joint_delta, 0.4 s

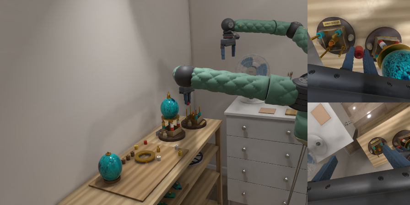R joints 119 40 -95 102 -66 98 -117, 727 -144 1328, 0 0 -100, 0 100 0, 110. L joints 102 29 -108 83 102 -79 51, 897 108 1038, -1 0 -100, 1 100 0, 21. Torso joints 702. Base. Camera -373 1497 1644, 73 -62 -30, -67 -74 -9

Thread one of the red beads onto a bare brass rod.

L468388512356508496472494 B500500500
